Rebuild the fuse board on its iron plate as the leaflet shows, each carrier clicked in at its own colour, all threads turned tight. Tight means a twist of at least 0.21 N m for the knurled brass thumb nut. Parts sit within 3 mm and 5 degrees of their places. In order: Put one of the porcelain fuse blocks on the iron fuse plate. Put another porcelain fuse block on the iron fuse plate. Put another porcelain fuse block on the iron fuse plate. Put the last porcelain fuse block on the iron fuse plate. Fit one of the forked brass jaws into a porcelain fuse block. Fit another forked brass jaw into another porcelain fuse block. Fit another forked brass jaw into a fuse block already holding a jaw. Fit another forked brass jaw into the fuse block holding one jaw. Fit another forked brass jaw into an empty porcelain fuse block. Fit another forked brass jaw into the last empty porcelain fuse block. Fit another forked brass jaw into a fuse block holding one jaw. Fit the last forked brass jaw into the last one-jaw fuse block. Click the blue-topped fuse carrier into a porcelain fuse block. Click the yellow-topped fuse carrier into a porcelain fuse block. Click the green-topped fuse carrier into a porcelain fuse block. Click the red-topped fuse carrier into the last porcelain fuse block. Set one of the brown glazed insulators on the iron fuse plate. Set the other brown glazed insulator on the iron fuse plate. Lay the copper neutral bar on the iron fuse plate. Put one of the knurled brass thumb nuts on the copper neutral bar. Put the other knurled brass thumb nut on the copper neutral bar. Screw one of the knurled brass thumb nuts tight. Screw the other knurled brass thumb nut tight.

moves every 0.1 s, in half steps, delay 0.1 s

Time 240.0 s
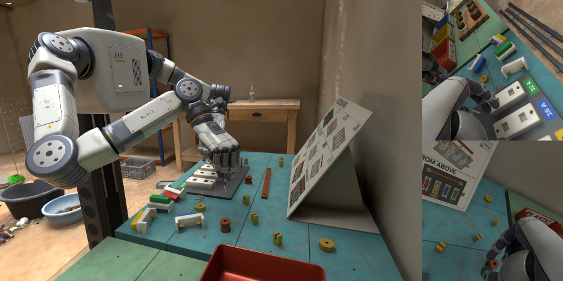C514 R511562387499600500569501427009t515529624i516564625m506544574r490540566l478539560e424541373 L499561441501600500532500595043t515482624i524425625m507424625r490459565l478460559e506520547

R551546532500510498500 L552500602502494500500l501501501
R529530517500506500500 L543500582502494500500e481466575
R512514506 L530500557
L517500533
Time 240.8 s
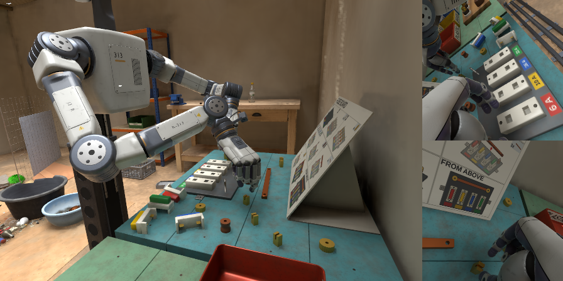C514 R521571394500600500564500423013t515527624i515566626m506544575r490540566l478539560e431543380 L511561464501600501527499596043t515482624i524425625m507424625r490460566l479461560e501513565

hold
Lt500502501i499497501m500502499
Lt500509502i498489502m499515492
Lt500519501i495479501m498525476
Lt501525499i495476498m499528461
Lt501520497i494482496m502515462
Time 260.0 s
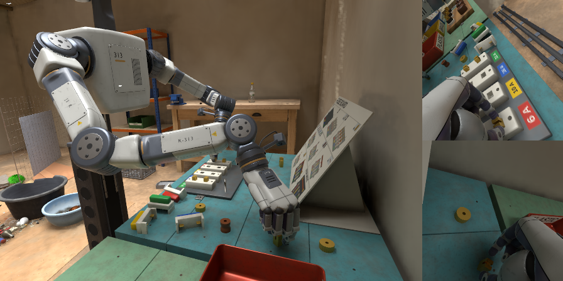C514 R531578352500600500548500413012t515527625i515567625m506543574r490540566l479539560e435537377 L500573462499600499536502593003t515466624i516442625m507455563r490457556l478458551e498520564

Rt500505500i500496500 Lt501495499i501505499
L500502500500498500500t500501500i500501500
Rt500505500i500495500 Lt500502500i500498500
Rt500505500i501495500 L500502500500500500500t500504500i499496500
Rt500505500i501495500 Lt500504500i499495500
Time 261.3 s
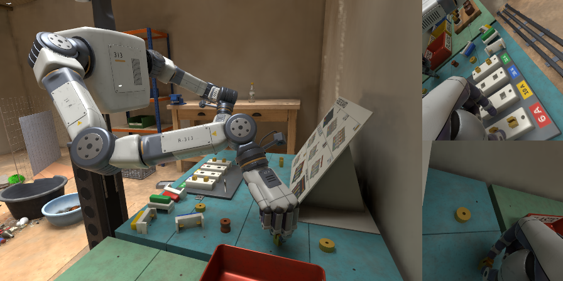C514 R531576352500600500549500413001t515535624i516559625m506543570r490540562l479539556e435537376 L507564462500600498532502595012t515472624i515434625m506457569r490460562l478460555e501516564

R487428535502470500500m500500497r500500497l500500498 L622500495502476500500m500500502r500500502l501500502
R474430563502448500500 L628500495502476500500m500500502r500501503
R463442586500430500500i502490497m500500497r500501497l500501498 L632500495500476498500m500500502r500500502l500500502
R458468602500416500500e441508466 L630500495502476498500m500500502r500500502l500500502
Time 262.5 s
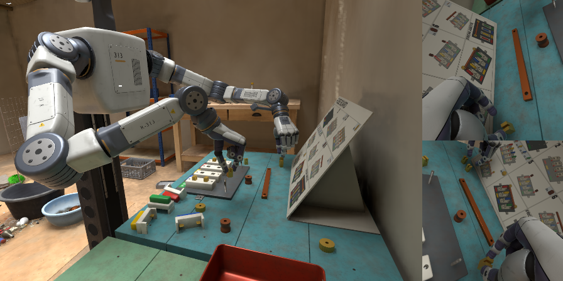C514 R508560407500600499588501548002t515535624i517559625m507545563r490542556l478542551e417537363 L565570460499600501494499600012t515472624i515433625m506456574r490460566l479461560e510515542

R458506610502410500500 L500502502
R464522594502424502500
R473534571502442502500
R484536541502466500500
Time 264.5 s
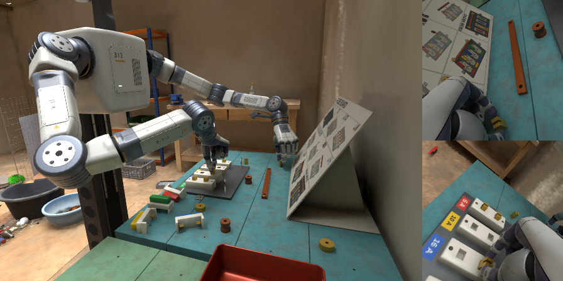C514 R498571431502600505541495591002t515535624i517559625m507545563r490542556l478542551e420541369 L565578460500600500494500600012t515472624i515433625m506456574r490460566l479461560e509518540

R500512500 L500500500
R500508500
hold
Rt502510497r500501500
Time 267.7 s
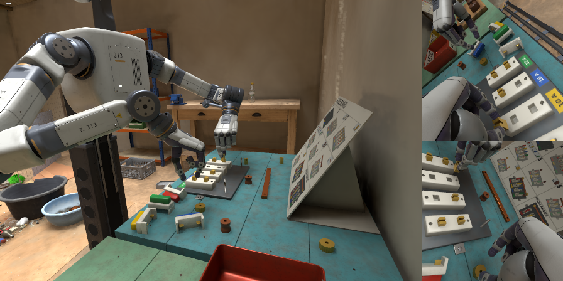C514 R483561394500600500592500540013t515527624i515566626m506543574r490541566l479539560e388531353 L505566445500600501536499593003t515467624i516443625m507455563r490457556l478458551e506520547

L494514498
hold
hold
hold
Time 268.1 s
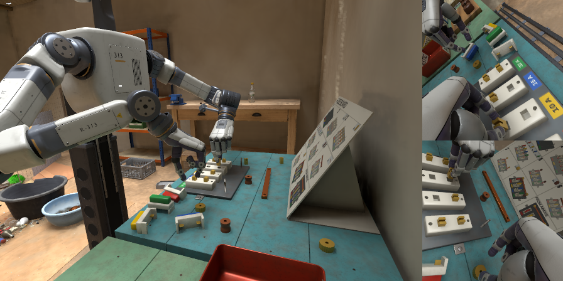C514 R483561394500600500592500540013t515527624i515566626m506543574r490541566l479539560e388531353 L504568445500600501537499593003t515467624i516443625m507455563r490457555l478458551e506521547

L502502498498498502500
L502506498496496504500
L502508498
L502508500
L500510500
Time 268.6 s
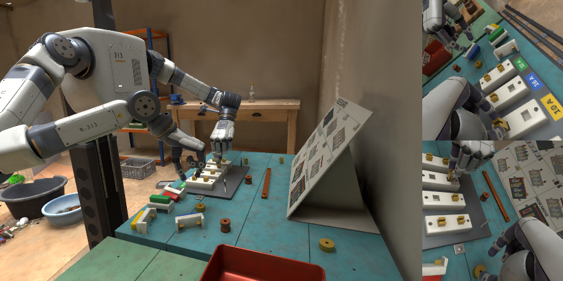C514 R483561394500600500592500540013t515527624i515566626m506543574r490541566l479539560e388531353 L504569444498600499535501594003t515467624i516443625m507455563r490457555l478458551e505522547

L500514500
L500516500
L500516500
L500512500
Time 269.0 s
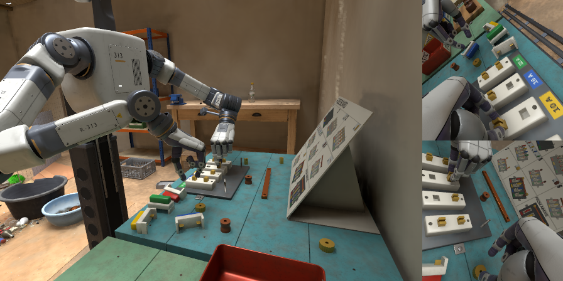C514 R483561394500600500592500540013t515527624i515566626m506543574r490541566l479539560e388531353 L504572445498600499535501594003t515467624i516443625m507455563r490457555l478458551e504523547

L500508500
hold
hold
L500502500t501493498i501507498
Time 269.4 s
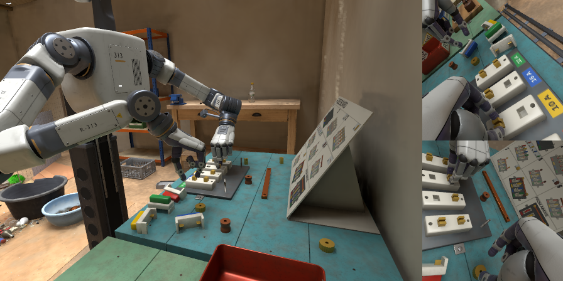C514 R483561394500600500592500540013t515527624i515566626m506543574r490541566l479539560e388531353 L504573445499600499535502594003t515467624i516443625m507455563r490457555l478458551e504524547

L500502500500498500500t500498499i500502499
Lt500501500i500499500
L500502500500500500500t500503500i500497500
Lt500505500i499495500
L500500500t500506500i499491500m500501505r500502504l500501504
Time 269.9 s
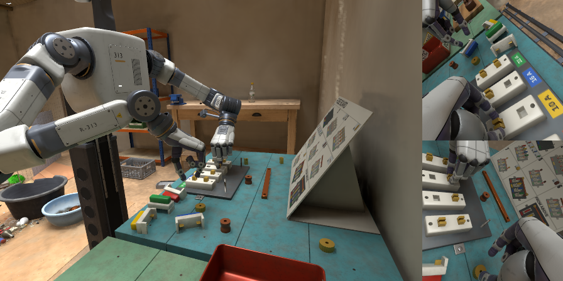C514 R483561394500600500592500540013t515527624i515566626m506543574r490541566l479539560e388531353 L504573445499600499535502594008t515470624i516441625m507455563r490457555l478458551e504524547

L500488500t500504500i499490500m500500505l500501503
L502472500t500500501i499491500m500500505r500502507l501502505
L510458504i500498500r500501504l500500503
L524454509500496500500i500502500m500502505l500499503
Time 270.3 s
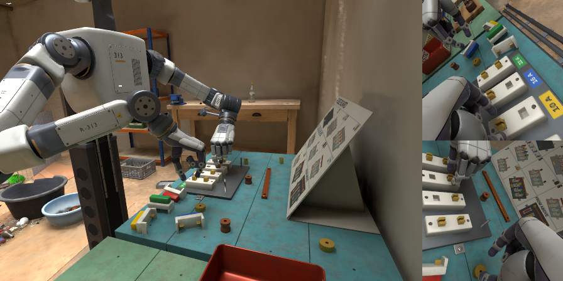C514 R483561394500600500592500540013t515527624i515566626m506543574r490541566l479539560e388531353 L504570445499600499535502594016t515474624i515431625m507455569r490459561l478460555e505522548

L551468520500490500500r500500502l500500502
L577486531500484500500m500501504r500500502
L604496540502480500500r500500502
L620500545502478500500r500500502l500500501e505476518
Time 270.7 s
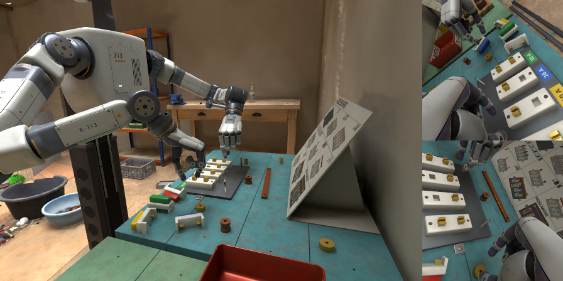C514 R483561394500600500592500540013t515527624i515566626m506543574r490541566l479539560e388531353 L516564449499600499527502596013t515473625i515433625m507457573r490459564l478460558e506518552

L626500547502478498500e507478514
L626500547500476498500l501500501e506482508
L626500547500476498500
L624504547502478498500l501501501
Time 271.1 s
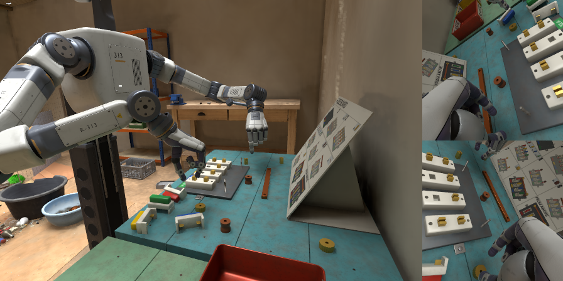C514 R483561394500600500592500540013t515527624i515566626m506543574r490541566l479539560e388531353 L542564459499600499511501599013t515473625i515433625m507457574r490459566l478460559e507514553

L614516544502480498500
L598528536502482498500
L569532525502486498500
L543526516500492498500
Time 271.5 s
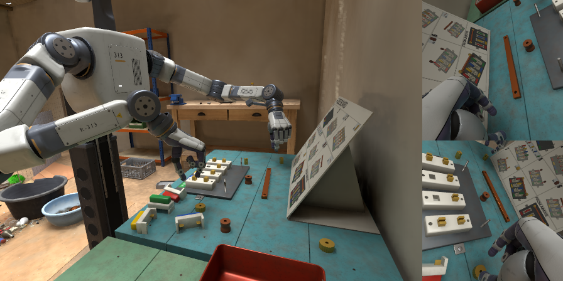C514 R483561394500600500592500540013t515527624i515566626m506543574r490541566l479539560e388531353 L564568468500600500497500600013t515473625i515433625m507457574r490459566l479461560e509514548

L518516507500496498500
hold
L500500500
L500500500
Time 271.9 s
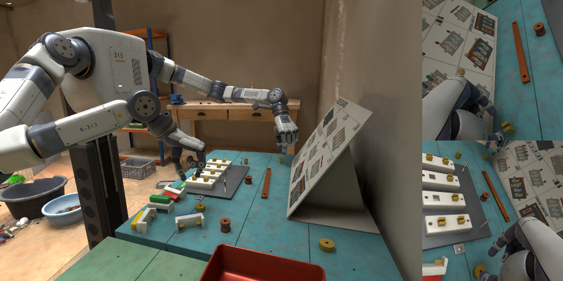C514 R483561394500600500592500540013t515527624i515566626m506543574r490541566l479539560e388531353 L568570469500600500494500600013t515473625i515433625m507457574r490459566l479461560e509515547

hold
L500504500
L500510500
L500520500
L500530500500502500500
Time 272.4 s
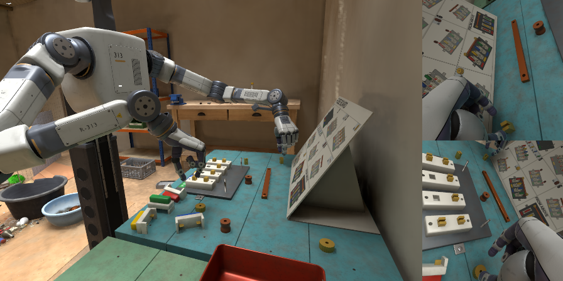C514 R483561394500600500592500540013t515527624i515566626m506543574r490541566l479539560e388531353 L568572469500600500494500600013t515473625i515433625m507457574r490459566l479461560e509516546

L500532500
L500526500
L500514500
hold
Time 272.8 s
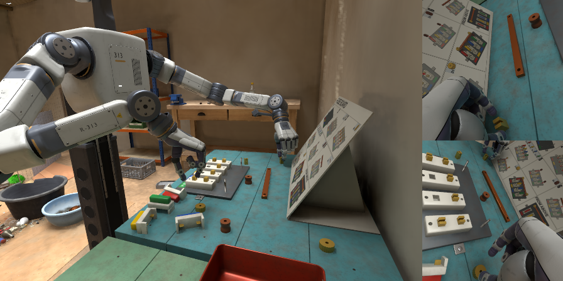C514 R483561394500600500592500540013t515527624i515566626m506543574r490541566l479539560e388531353 L568578469500600500495500600013t515473625i515433625m507457574r490459566l479461560e508518545

hold
hold
Lt500494499i500504500
hold
Lt500495500i500504500
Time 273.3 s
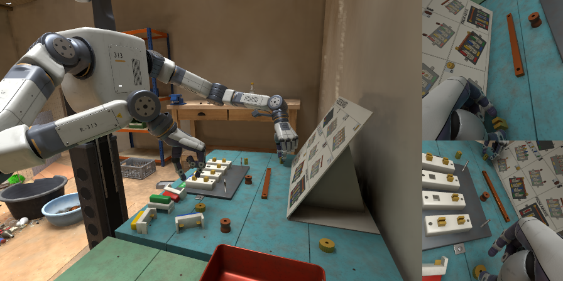C514 R483561394500600500592500540013t515527624i515566626m506543574r490541566l479539560e388531353 L568578469500600500495500600007t515469624i515436625m507457574r490459566l479461560e508518545

Lt500496500i501504500
Lt500497500i501504500
Lt500496500i501504500
Lt500499500i500501500
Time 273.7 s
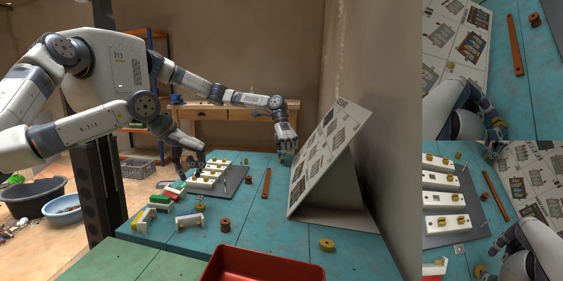C514 R483561394500600500592500540013t515527624i515566626m506543574r490541566l479539560e388531353 L568578469500600500495500600003t515466625i516439626m507457574r490459566l479461560e508518545

Lt500494498i500505498m500500499r500500499l500500499
L500502500t501490497i501509497m500500497r500500497l500500497
L500498500t501490497l501500497
L498486500i502509497m500500497r500500497
L494466498i501509497m500500497r500500497l501499498
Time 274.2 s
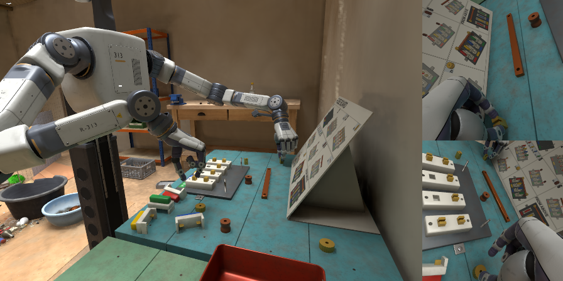C514 R483561394500600500592500540013t515527624i515566626m506543574r490541566l479539560e388531353 L568577469500600500495500600001t515465624i516440625m507457571r490460563l479461557e508518545

L476438493500504500500m500500497l500500498e505474526
L451420486500510502500t501490497m500500497r500500497l500500498e503468536
L417428477500516502500m500500497r500500497l500500498e498476540
L389452468500518502500e490490538
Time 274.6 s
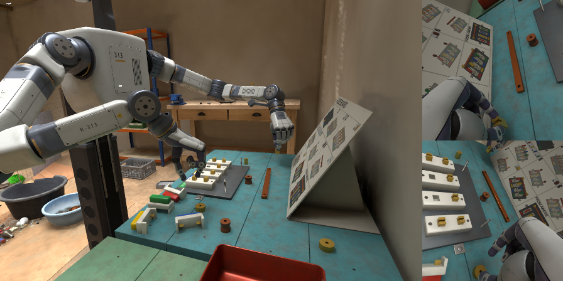C514 R483561394500600500592500540013t515527624i515566626m506543574r490541566l479539560e388531353 L559563466500600500501500600001t515465624i516440625m507456567r490460559l479460554e509512552

L370476463500522500500m500500497r500499497l500499498
L362492461500524500500
L360502461500524502500
L360500459500522502500m500499498r499499499l500499499
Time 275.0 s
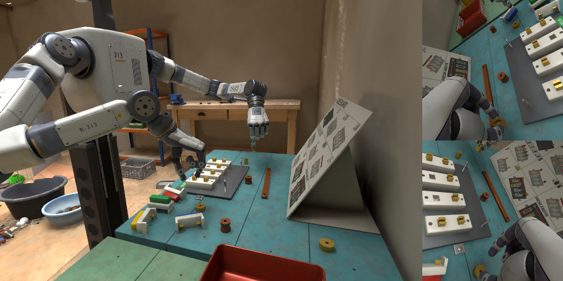C514 R483561394500600500592500540013t515527624i515566626m506543574r490541566l479539560e388531353 L527560458501600500519499598001t515465624i516440625m507456564r490459557l479459552e506514557

L360502459500522502500
L364504461500524502500
L381518467500520502500r500498499e499520478
L405532474500516502500
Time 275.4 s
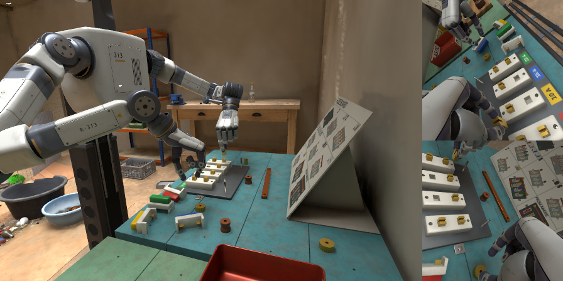C514 R483561394500600500592500540013t515527624i515566626m506543574r490541566l479539560e388531353 L504562451500600501532499595002t515465624i516440625m507455563r490458556l478459551e505518553

L437536482500510502500
L466530491500506500500
L488516496
hold
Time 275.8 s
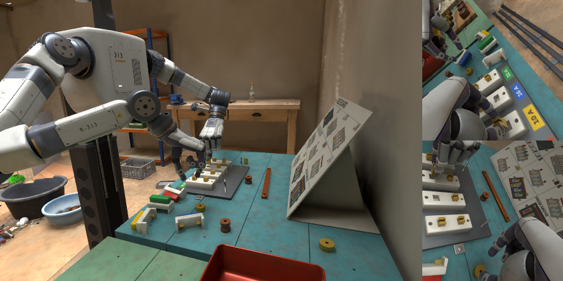C514 R483561394500600500592500540013t515527624i515566626m506543574r490541566l479539560e388531353 L495568449500600501537499593002t515465624i516440625m507455563r490457556l478459551e504521551

hold
L500500500
hold
L500502502498500502500
L502504504496500502500
L502506504496500502500
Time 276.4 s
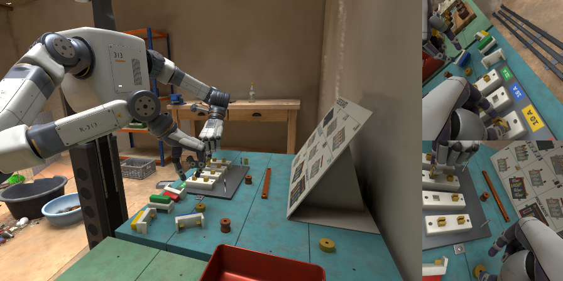C514 R483561394500600500592500540013t515527624i515566626m506543574r490541566l479539560e388531353 L495568449500600500537500593002t515465624i516440625m507455563r490457556l478459551e504522552

L502508502
L500510500
L500512498
L500514498
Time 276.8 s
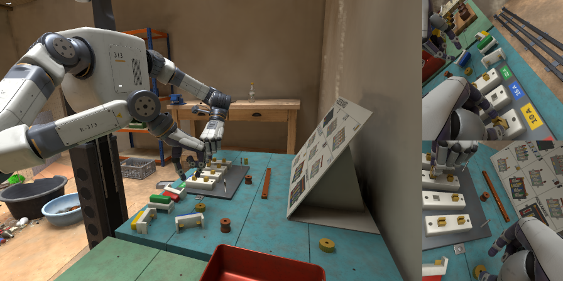C514 R483561394500600500592500540013t515527624i515566626m506543574r490541566l479539560e388531353 L495570449499600499537502593002t515465624i516440625m507455563r490457556l478459551e503522552

L500516500
L500514502
L500510500
L500506500
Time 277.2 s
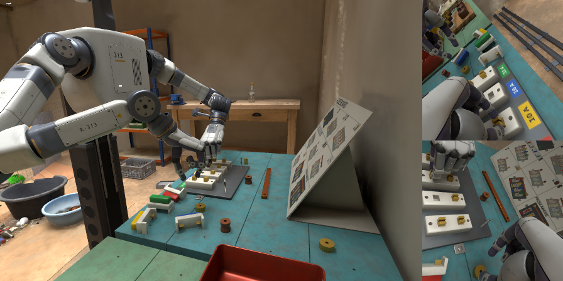C514 R483561394500600500592500540013t515527624i515566626m506543574r490541566l479539560e388531353 L495573449499600499537502593002t515465624i516440625m507455563r490457556l478459551e502523552

hold
hold
R500500494492502496500t500488500i500512500 Lt500495499i501504499
R497502486482504493500t500476500i500524500 L500502500500498500500t500501500i500501500
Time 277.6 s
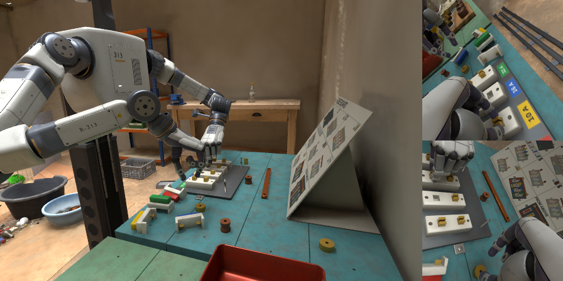C514 R483561394500600499592500539013t515527624i515567626m506543574r490541566l479539560e388531353 L495573449499600499537502593002t515465624i516440625m507455563r490457556l478459551e502524552

R497504472465508485500t500475500i500524500 Lt500502500i500498500
R496510460449510480500 L500502500500500500500t500504500i499496500
R498522450433514477500 Lt500507500i499494500m500500502r500501502l500501502
R498536444425516477500 L500500500t500509500i500495500m500503504r500504504l501503503
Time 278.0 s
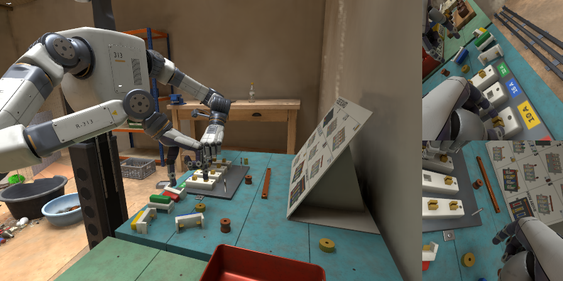C514 R483562386510595471594500534052t515501625i515592626m506543574r490541566l479539560e384532354 L495573449499600499536502593005t515466624i515437625m507455563r490457556l478459551e502524552

R498548446429516479500 L500488500t500509500i500498500m499501507r500501505l501502505
R498554452435512481500 L502474502500498500500t500502500m499500504r500501503l500501503
R497544466449508486500 L508464504500488500500m499498505r500499504l500500502
R497530480468506493500 L516464509500476500500t500498500m500499504l500500502
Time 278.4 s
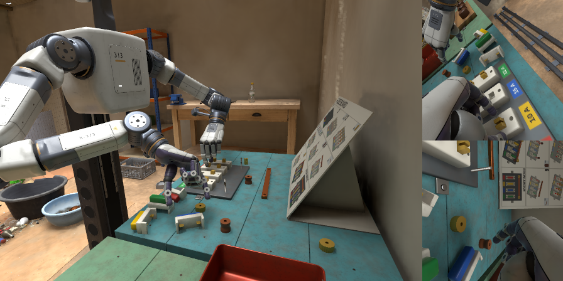C514 R483571373518567428597500524053t515500624i515593626m506543574r490541566l479539560e380539361 L496569449499600499533502594014t515474624i515433625m506456569r490459561l478461556e503522553

R500514490484504497500 L529476519500452500500m500499503r500499503
L543490526500432500500m500500502r500500502l501500502
L551498532500418500500m500500502
L555500534500412500500r500501501l500500502
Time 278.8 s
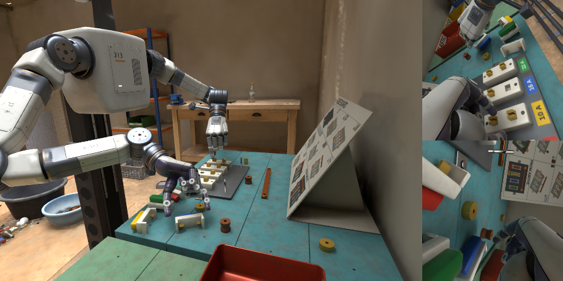C514 R483573372517561423598500522053t515500624i515593626m506543574r490541566l479539560e379541363 L504566454500600499491501600013t515473624i515433625m506456573r490459565l479461558e499522561

L557500534502408500500r500501501l500500501
L557500534502406500500m500500501
L557500534502408500500
L557502534502408500500
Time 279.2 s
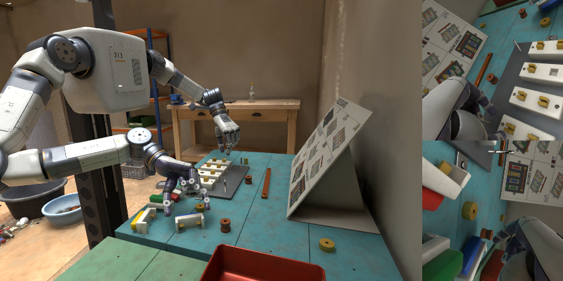C514 R483573372517561423598500522053t515500624i515593626m506543574r490541566l479539560e379541363 L514565460500600499438501578013t515473624i515433625m506456574r490460566l479461559e494527563

L557500534502408500500
L557502534502408500500e498532456
L555512532502412500500e500530452
L549520528502422500500e498528450
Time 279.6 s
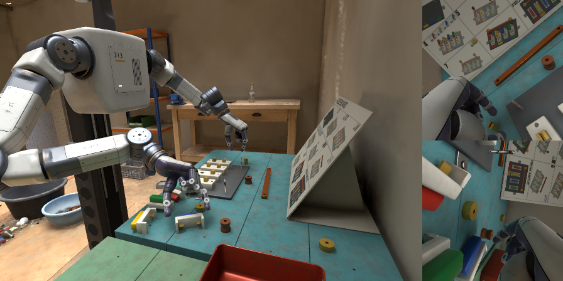C514 R483573372517561423598500522053t515500624i515593626m506543574r490541566l479539560e379541363 L526566468500600499403500525013t515473624i515433625m506456574r490460566l479461559e493534555

L535524521502440500500e496524460
L521522513502462500500
L510516508502482500500
L504506502502494500500
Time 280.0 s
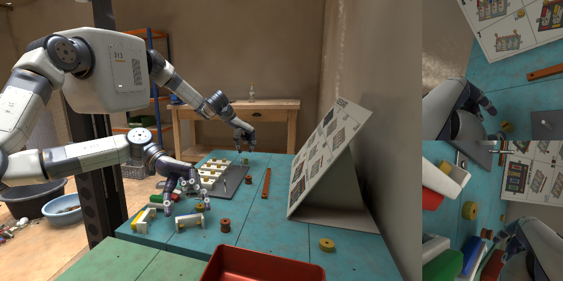C514 R483573372517561423598500522053t515500624i515593626m506543574r490541566l479539560e379541363 L533570472500600499401500487013t515473624i515433625m506456574r490460566l479461559e492537550

hold
hold
L500506500
L500514500
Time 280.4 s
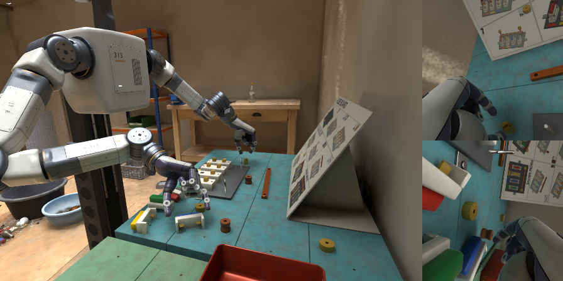C514 R483573372517561423598500522053t515500624i515593626m506543574r490541566l479539560e379541363 L533570472500600500401500486013t515473624i515433625m506456574r490460566l479461559e492537549

L498526500500498500500
L498534500
L500532500
L500522500
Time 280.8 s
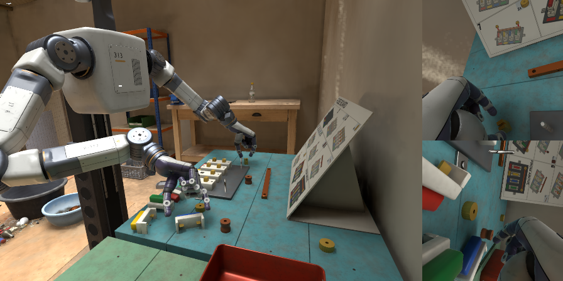C514 R483573372517561423598500522053t515500624i515593626m506543574r490541566l479539560e379541363 L533576472500600500401500485013t515473624i515433625m506456574r490460566l479461559e490539549

L500510500
hold
hold
L500500500500498500500t500496500i500505500
hold
